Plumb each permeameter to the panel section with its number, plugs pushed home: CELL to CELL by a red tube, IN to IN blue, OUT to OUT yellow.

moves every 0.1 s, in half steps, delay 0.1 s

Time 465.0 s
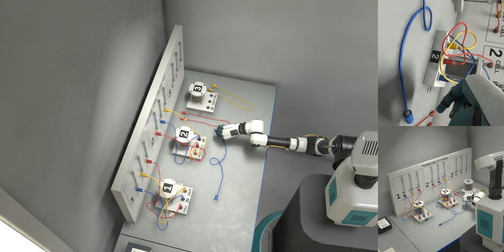C558 R537925509452557567418500442012t515527625i515566625m506543575r490540566l478539560e654903470

R488540517
R487544515
R492538511
R498532505
R500526500
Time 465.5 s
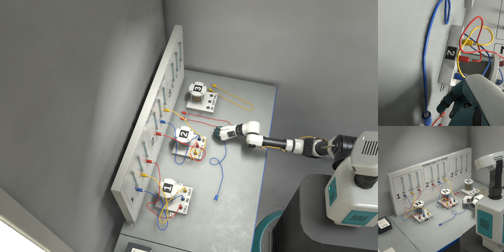C558 R534935513453557567418500442012t515527625i515566625m506543575r490540566l478539560e650904468

R501518497
R501510497
hold
R502500499
hold
hold
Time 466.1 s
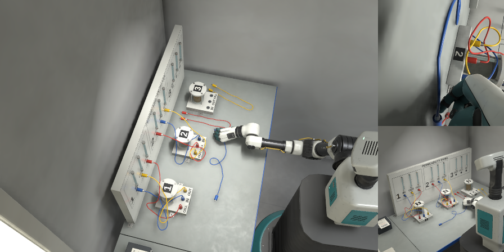C558 R534939513452557567419500442012t514527625i515566625m507543575r490540566l478539560e649905466

Rt501506500i501495500
hold
Rt501506500i501494500
Rt501506500i501493500
Rt501505500i501493500
R502500499t500506499i501492499
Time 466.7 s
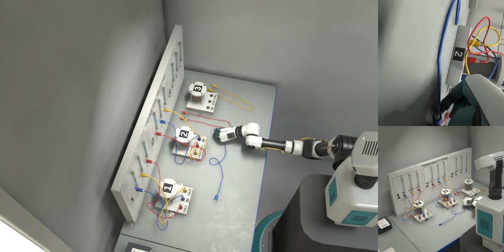C558 R534939513452557567419500442004t515534625i515562626m507543575r490540566l478539560e649905466

Rt500506498i501491497m500500499
Rt502517494i503481493m500500497r500500497l501500498
Rt503526489i505472487
Rt504528487i506471486m500500497r500500497l501500497
Rt504528488i506470486m500500497r500500497
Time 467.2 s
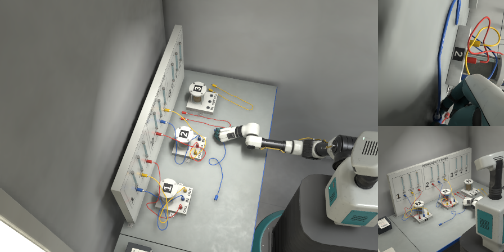C558 R534939513452557567419499442000t515536624i516560626m507543572r490540564l479539558e649905466

R502500499499502498500m500500497r500500497l501500498
Rm500500497r500500497l500500498
Rt504528487m500500497r500500497l500500498
hold
Rm500500497r500501497l500501498
